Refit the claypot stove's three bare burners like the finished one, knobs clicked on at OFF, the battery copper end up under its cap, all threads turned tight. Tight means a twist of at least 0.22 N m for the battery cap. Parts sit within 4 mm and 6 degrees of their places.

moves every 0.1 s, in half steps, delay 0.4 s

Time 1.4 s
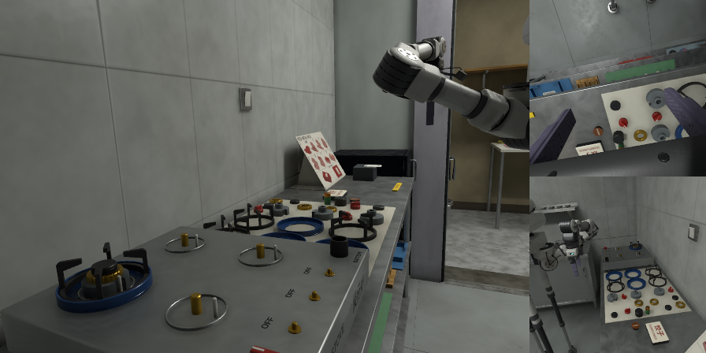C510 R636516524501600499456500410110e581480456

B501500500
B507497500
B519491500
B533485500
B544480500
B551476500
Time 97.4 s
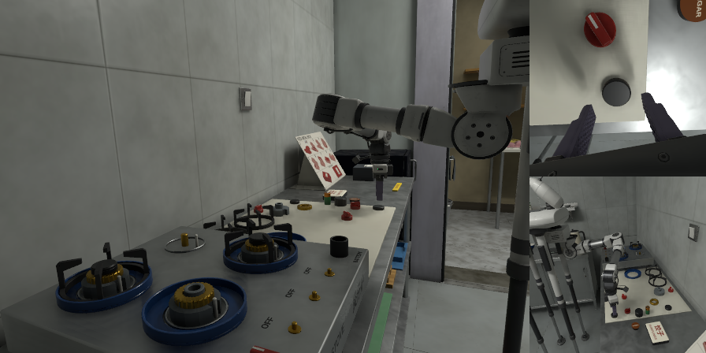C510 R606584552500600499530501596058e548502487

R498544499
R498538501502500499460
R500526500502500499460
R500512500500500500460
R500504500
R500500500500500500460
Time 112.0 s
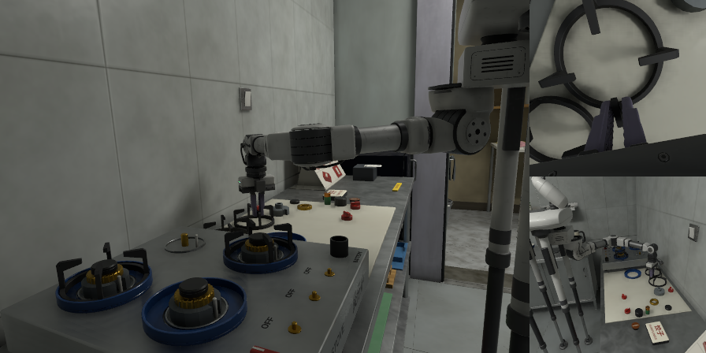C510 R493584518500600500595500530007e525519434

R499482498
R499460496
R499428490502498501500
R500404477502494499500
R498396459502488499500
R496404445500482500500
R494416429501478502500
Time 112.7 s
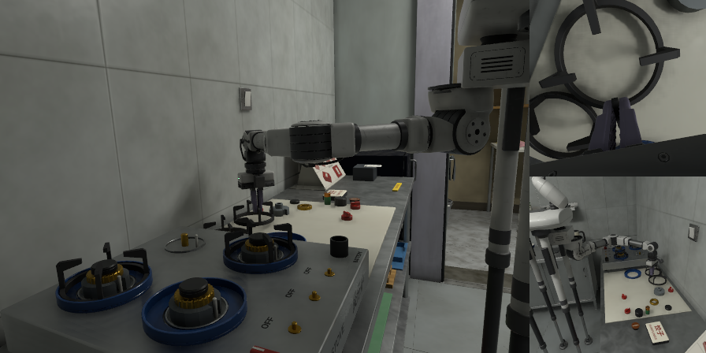C510 R493577517500600499595500531007e526515433

R493428419501476502500
R493438411502472499500
R492448405502472499500e531482428
R490458399500470500500e535488427
R492464397500468500500
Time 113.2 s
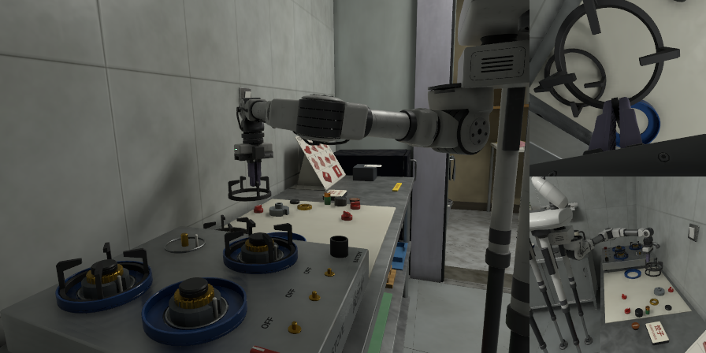C510 R492555503500600499590501544007e529505423

R490468397501468502500
R491476395501468502500
R491482393500468500500e551478435
R491484393502468499500e557466440
R489486393501468502500e556474444
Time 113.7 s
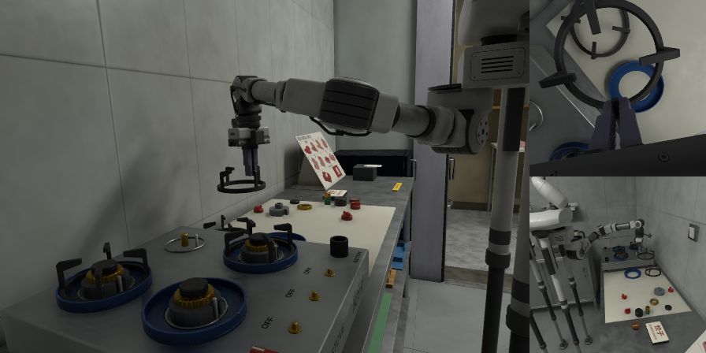C510 R490543477500600500574500568007e538499404

R490490391501468502500
R490496391501468502500
R491498393500468500500
R491500393500468500500
R490500391501468502500
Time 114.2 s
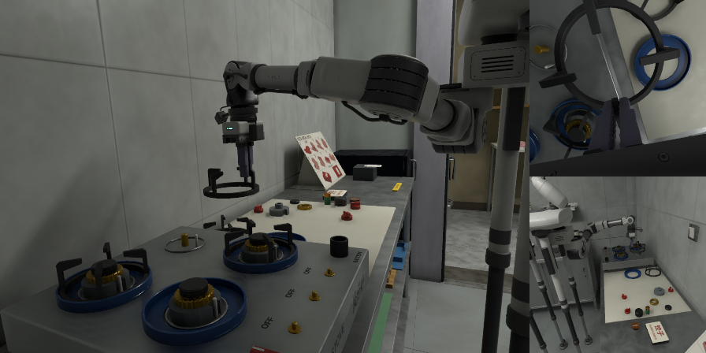C510 R488539448500600500550500587007e552493388

R490504391501466502500
R491506393501466502500
R489508393501468502500
R491508393501468502500
R491510393499468502500
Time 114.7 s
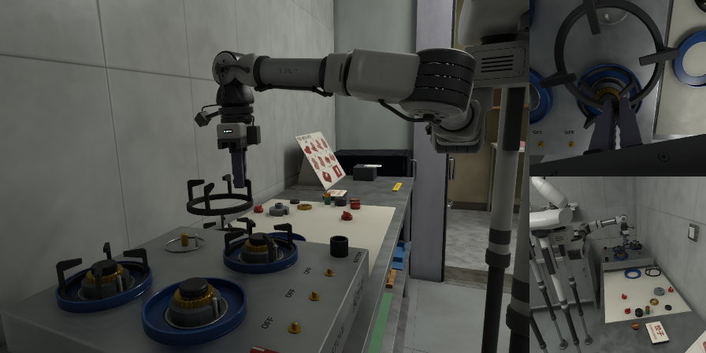C510 R486539418500600500522500598007e564494377

R491514393499468502500
R491518395500470500500
R491518401500472500500
R493514425499478502500
R496508452499484502500
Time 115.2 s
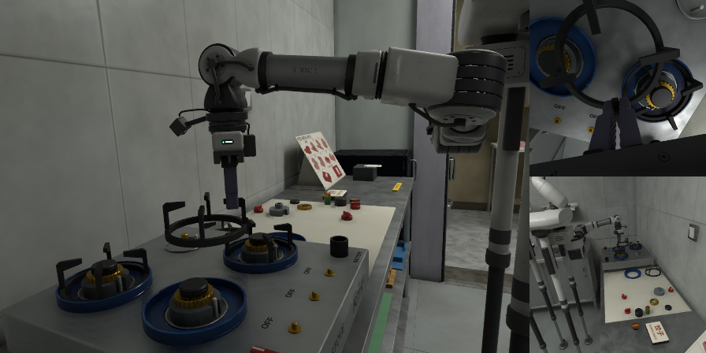C510 R484543389500600500490500600007e571496371

R496502478
hold
hold
hold
hold
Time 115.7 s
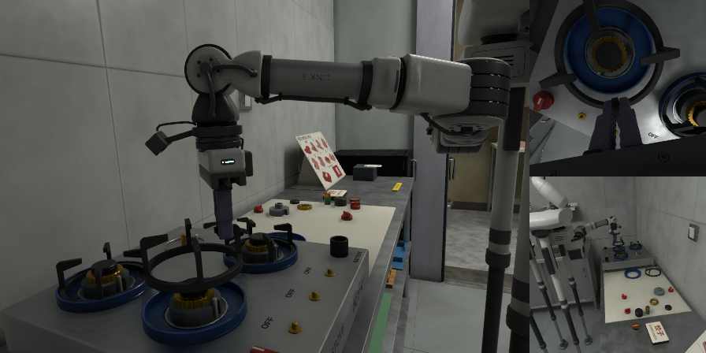C510 R483547368500600500469500595007e572499370

hold
hold
R501496502
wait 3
R499510498
R498524499
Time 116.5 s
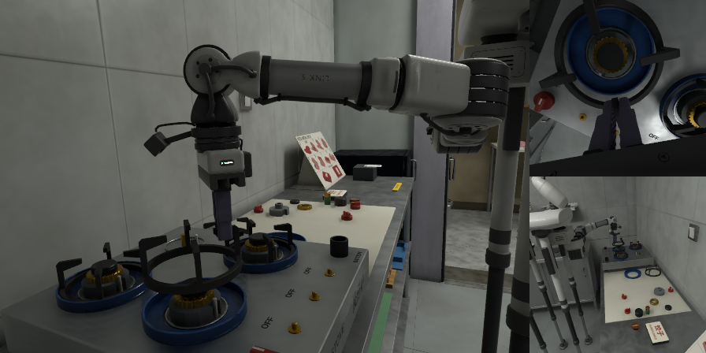C510 R483547369500600500470500595007e572499370

R498540499
R498546499
R499538498
R500528500
R500524500
R500522500
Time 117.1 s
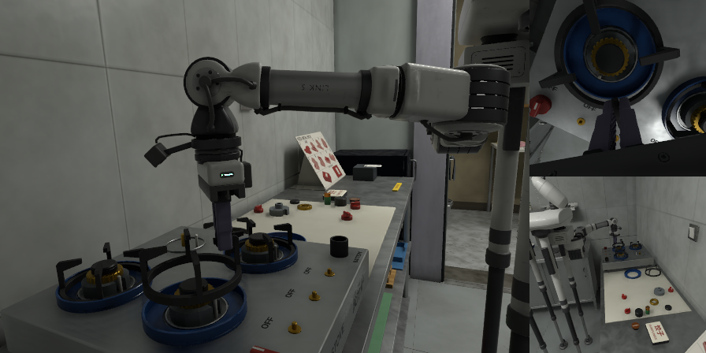C510 R482553368500600500470500595007e572501370

R500514500
R500506500
hold
R500498500
hold
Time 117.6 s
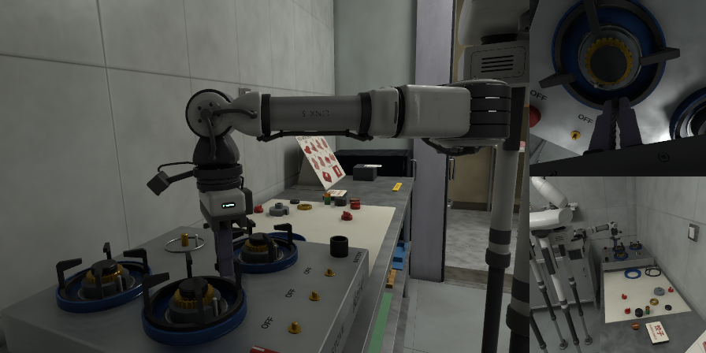C510 R482562368500600500470500595007e572506369

hold
R500500500501500502516
hold
hold
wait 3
R500490500
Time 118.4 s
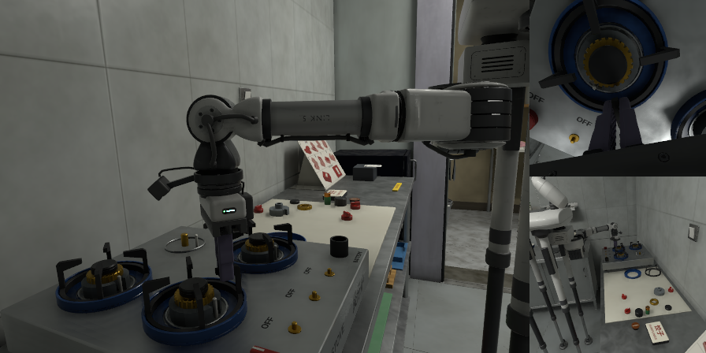C510 R482563368500600500470500595007e573506369

R500470500
R503446510
R506422530500498500497
R510420555
R515438583
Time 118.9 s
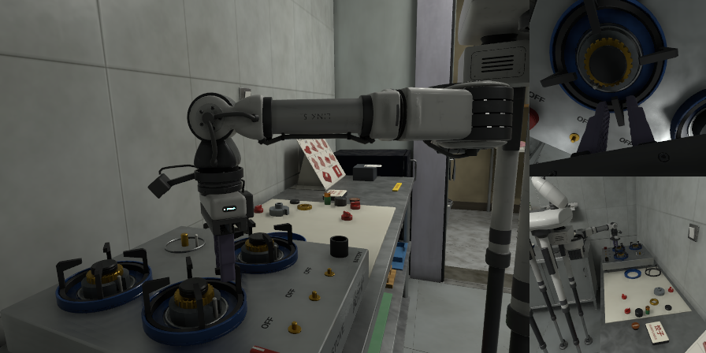C510 R482561368500600500470500595023e573506369

R518466601499498498500
R518486609
R519502613502498499500e487498507
R519512613e484504508
R517520611502498499500e478504512
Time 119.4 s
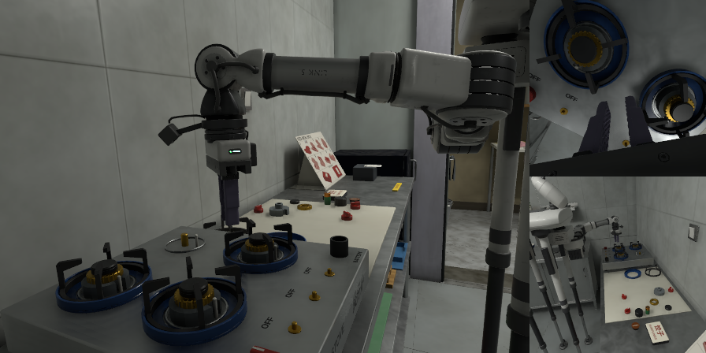C510 R485543385499600499468500595020e574495370

R518526609e471506516
R518530607500498500500
R518534607500498500500
R518538607502498499500
R517540605502498499500
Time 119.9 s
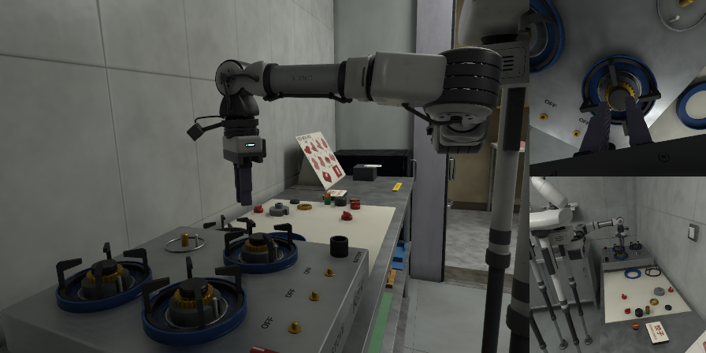C510 R489546413500600500467500594020e570495372

R517542603500498500500
R517544603500498500500
R517548603502498499500
R516550601502498501500
R516552599e449528550
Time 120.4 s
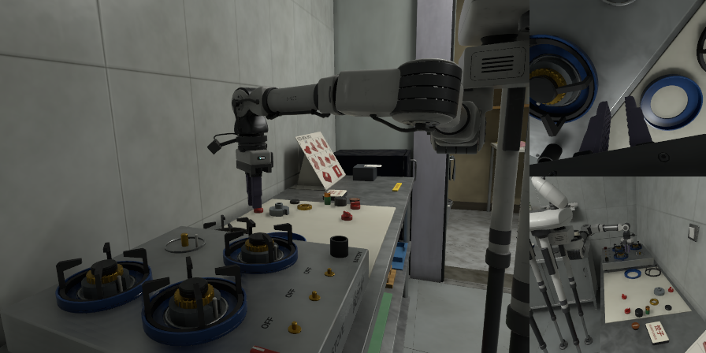C510 R493556441500600500465500594020e560497379

R517554599500498500500
R515556597
R514556593500498500500
R513550581
R509536560502498499500
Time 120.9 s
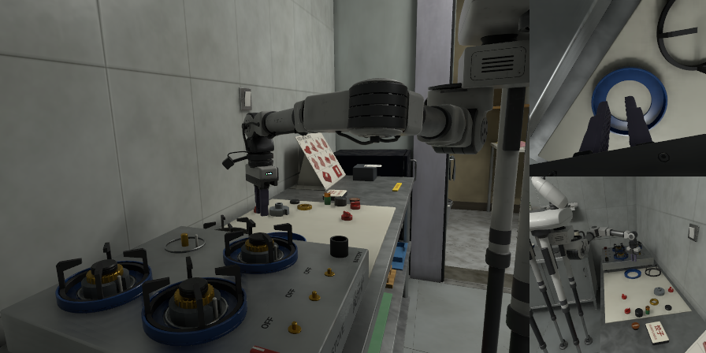C510 R498569469500600500463500593020e546502391

R504522532
R503508512
hold
R500500500
hold
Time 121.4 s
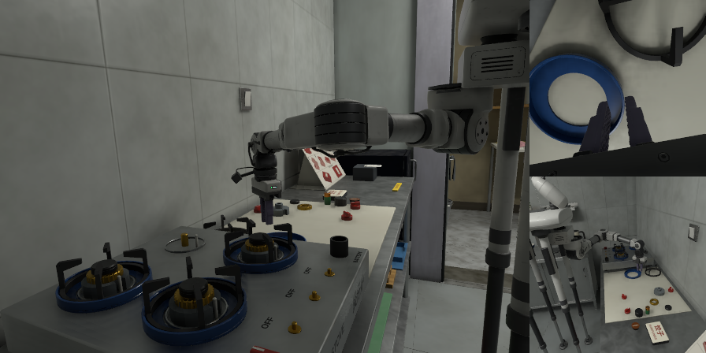C510 R501582490500600500462500592020e535509407

R500510500
R501528502
R501540502
R500544500
R500536500501500502480
R500520500
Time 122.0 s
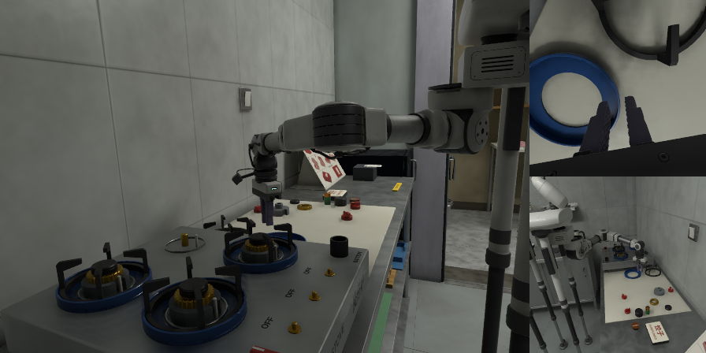C510 R501583491500600500462500592020e534510408

R500508500
hold
hold
hold
hold
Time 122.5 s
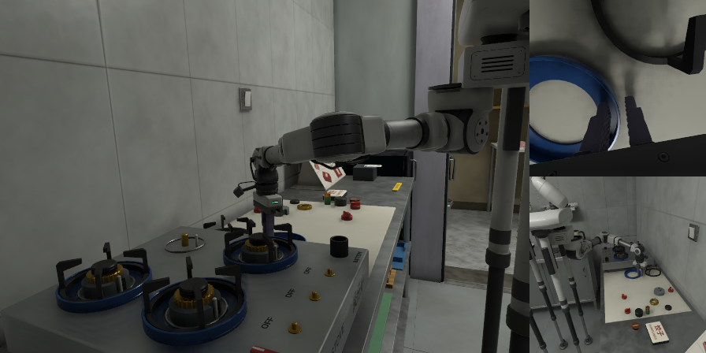C510 R501593491499600500462500592020e534514408

hold
hold
R500482500
R498460499
R494432493500504500500
R488412487498508499500
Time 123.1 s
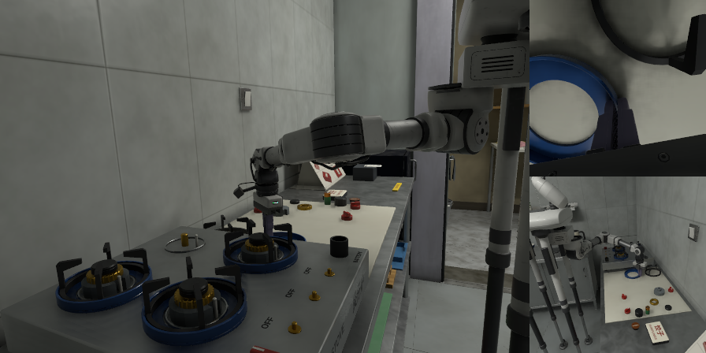C510 R501593491499600500462500592003e533514408

R477404475498516499500e511460487
R464410464500524500500
R452428451500530500500
R444444444498534501500
R441460441498536499500
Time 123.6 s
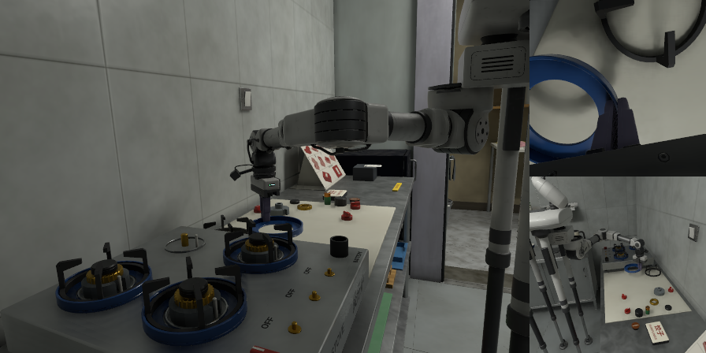C510 R499577489499600500466500594003e535507407

R439474441498536501500
R439484441498536501500
R439490441500538500500
R439494441500538500500
R439498441498536501500
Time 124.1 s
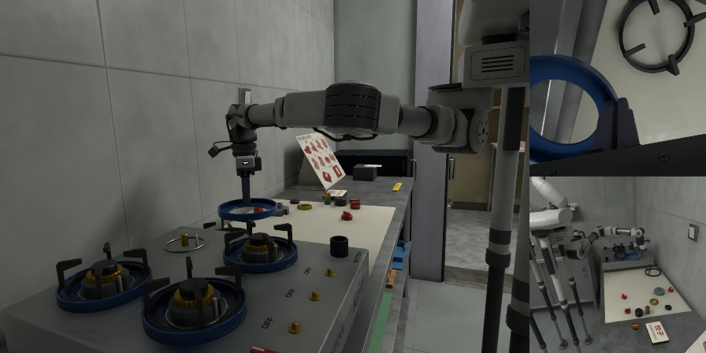C510 R485561474500600500495500600003e538501402

R442502443498536501500
R445504446499534502500
R458502457499526502500
R472500472498518501500
R486500487
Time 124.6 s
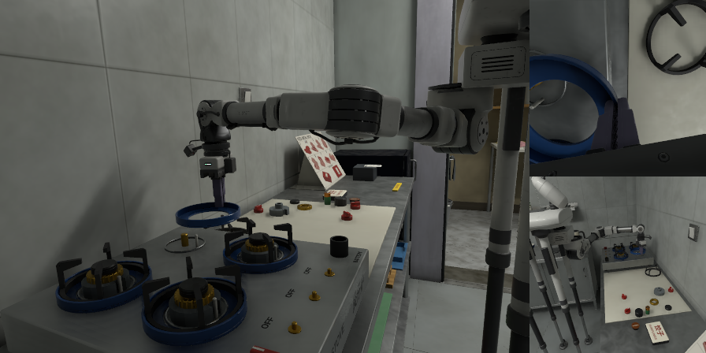C510 R469559458500600500530500596003e539503401

hold
hold
hold
R499522498
R499544498
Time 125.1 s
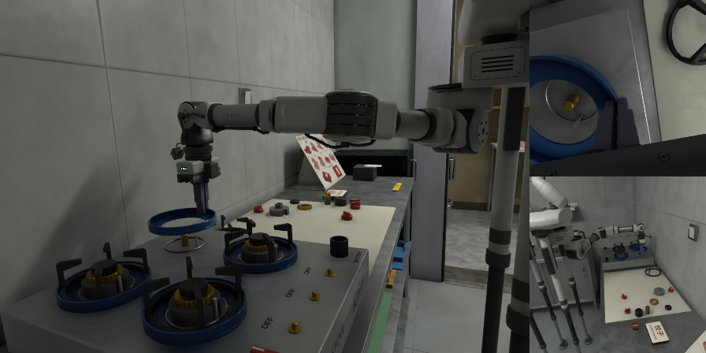C510 R460560450500600500546500589003e537504403

R499546498
R500534500
R500526500
R500524500
R500518500
R500508500
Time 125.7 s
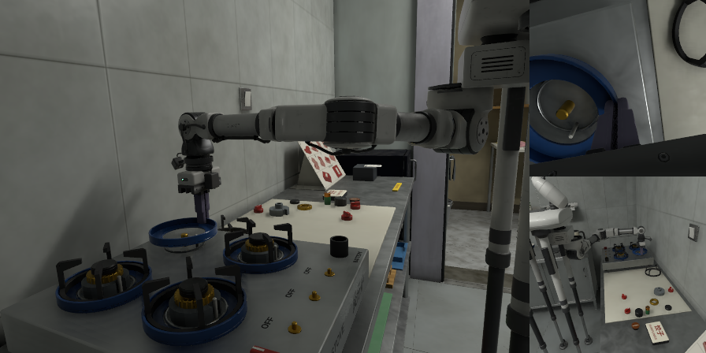C510 R460567450500600500546500589003e537508402

R500502500
hold
hold
R500500500500500500517
hold
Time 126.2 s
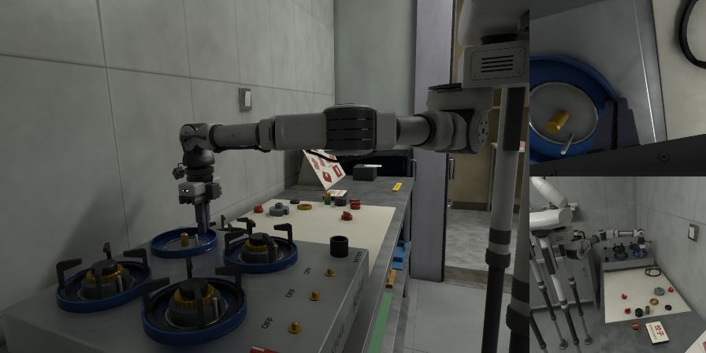C510 R460573450500600500546500589003e537510402

hold
hold
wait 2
R500490500
R501472502
R508450514500502500525
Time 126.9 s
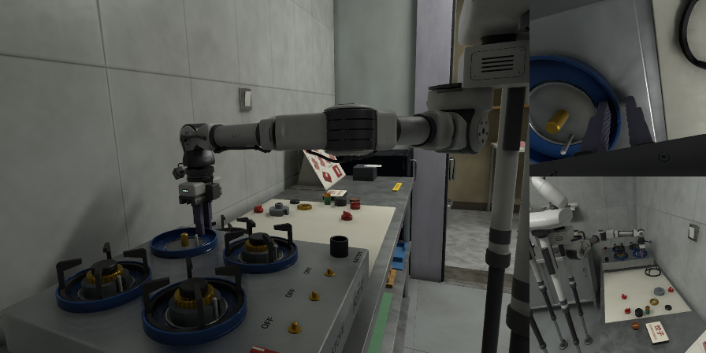C510 R460573450500600500546500589020e537511402

R520432536
R533436562500502500500
R544458583500502500500
R549482595500504500500
R550496598
R550504598499504498500e482508536
